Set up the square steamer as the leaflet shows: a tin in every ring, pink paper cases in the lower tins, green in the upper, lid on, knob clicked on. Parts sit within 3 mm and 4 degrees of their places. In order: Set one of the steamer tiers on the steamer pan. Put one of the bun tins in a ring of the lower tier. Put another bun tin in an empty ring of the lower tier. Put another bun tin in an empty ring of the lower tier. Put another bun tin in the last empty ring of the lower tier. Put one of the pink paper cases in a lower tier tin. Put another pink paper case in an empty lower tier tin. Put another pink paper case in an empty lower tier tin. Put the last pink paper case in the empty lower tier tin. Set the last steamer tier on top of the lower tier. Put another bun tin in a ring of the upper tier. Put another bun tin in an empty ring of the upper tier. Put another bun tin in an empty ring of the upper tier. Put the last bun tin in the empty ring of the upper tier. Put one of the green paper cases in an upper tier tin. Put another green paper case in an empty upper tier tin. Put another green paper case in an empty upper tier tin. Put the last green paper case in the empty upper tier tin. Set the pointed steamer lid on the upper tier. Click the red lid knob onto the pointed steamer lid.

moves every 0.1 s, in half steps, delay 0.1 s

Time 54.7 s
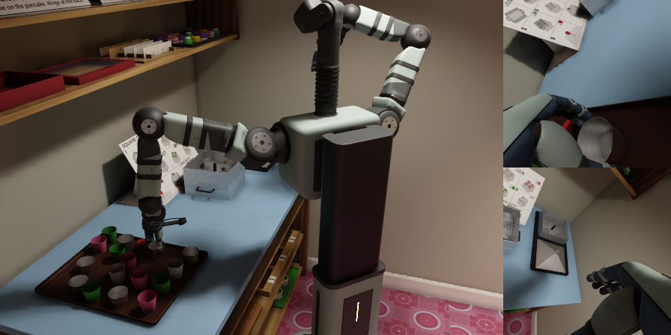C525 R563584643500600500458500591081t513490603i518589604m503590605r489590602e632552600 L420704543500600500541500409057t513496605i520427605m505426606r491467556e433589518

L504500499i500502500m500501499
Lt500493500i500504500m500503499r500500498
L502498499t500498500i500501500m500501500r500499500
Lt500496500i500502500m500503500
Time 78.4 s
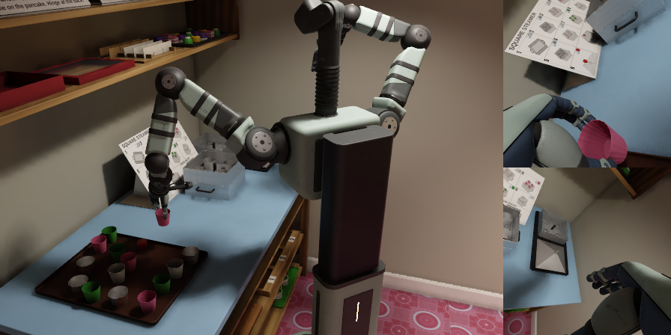C525 R564584643500600500458500591081t513490603i518589604m503590605r489590602e632552599 L425679558500600500542500409044t512491605i520435606m505434605r491466553e445569542

L525482607
L527482608
L525482607
L524484605r500501501
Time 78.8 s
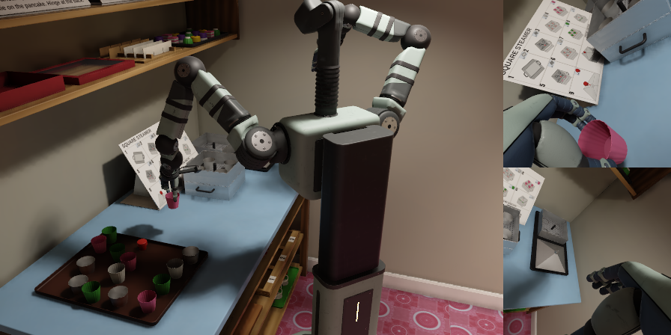C525 R564584644500600500458500591081t513490603i518589604m503590605r489590602e632552599 L430675584500600499542499409044t512491605i520435606m505434605r491466554e460564562

L523484607502500501500
L524484605
L524482605
L524482605
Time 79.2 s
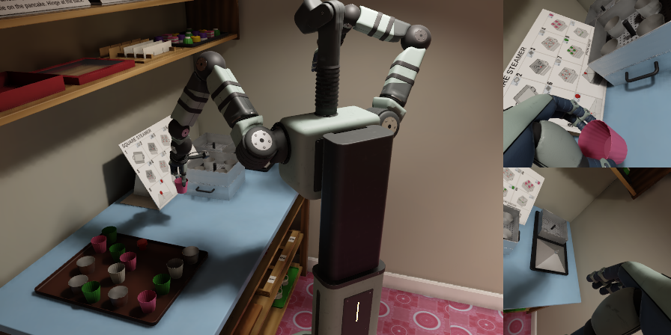C525 R564584644500600500458500591081t513490603i518589604m503590605r489590602e632552599 L435672606500600499542499409044t512491605i520435606m505434605r491467555e474563574

L524484605
L524486605
L526486605
L526488605
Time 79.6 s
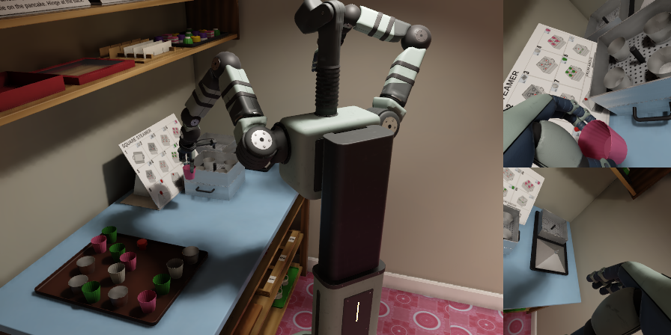C525 R564584644500600500458500591081t513490603i518589604m503590605r489590602e632552599 L440669629500600499542499409044t512491605i520435606m505434605r491467555e483566581

L525492607
L524496605
L524498605
L524498605
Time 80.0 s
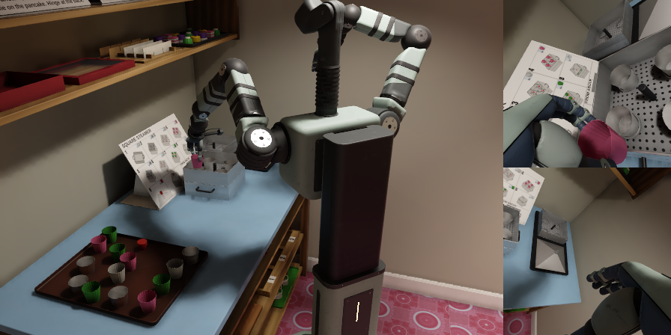C525 R564584644500600500458500591081t513490603i518589604m503590605r489590602e632552599 L444669649500600499542499409044t512491605i520435606m505434605r491467555e486571586

L523498607
L522498604
L523500600
L520514583
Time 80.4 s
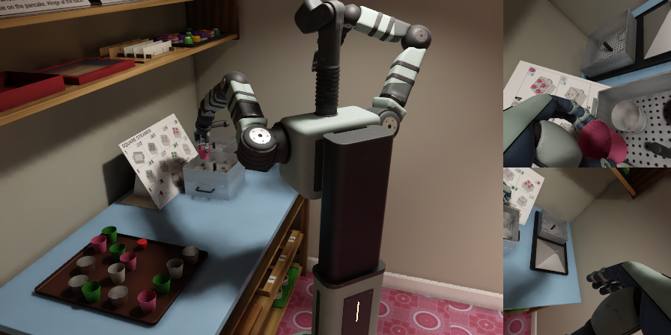C525 R564584644500600500458500591081t513490603i518589604m503590605r489590602e632552599 L449669674500600499542499409044t512491605i520435606m505434605r491467555e486587594

L514530558
L506534529
L502528509
L499514498
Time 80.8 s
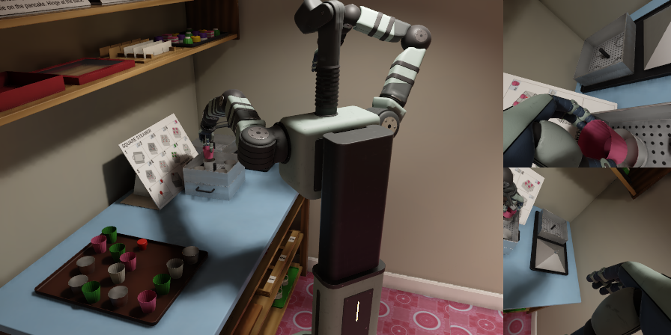C525 R564584644500600499458500591081t513490603i518589604m503590605r489590602e632552599 L451675683500600499542499409044t512491605i520435606m505434605r491467555e484599597

hold
L499498496502502501500
hold
hold
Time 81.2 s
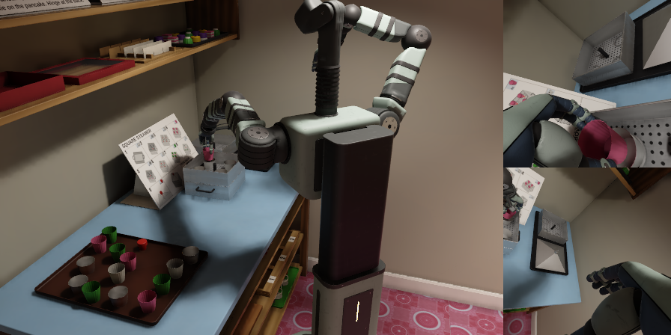C525 R564584644500600500458500591081t513490603i518589604m503590605r489590602e632552599 L451676683500600500541500409044t512491605i520435606m505434605r491467555e484600597

hold
hold
L500498494
hold
L499498496
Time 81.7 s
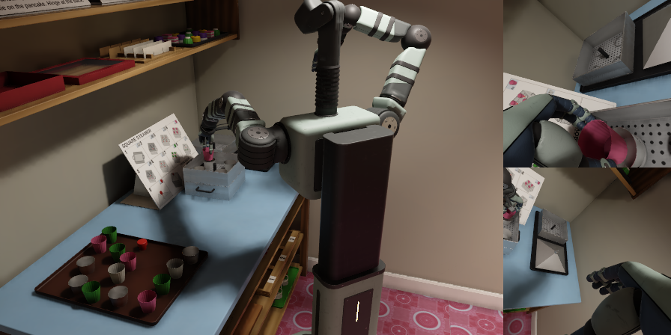C525 R564584644500600499458500591081t513490603i518589604m503590605r489590602e632552599 L450676682500600500541500409044t512491605i520435606m505434605r491467555e484600597

hold
hold
hold
L501512498
L501526498
